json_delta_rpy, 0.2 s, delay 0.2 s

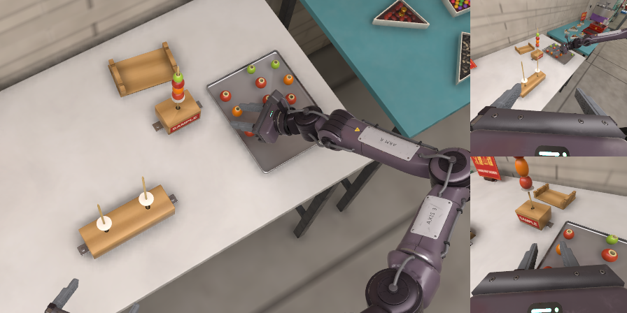R 593 -475 881, 80 21 -57, 25 -97 0, 45. L 488 101 1174, 21 -81 -55, -95 -29 8, 110. Base. Camera 253 191 2405, 17 -35 -92, -78 -62 9

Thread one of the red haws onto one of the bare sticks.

{"right": {"position": {"x": -15.5, "y": -15.6, "z": 1.1}, "rotation": {"roll": -0.1, "pitch": 0.2, "yaw": -8.4}}}
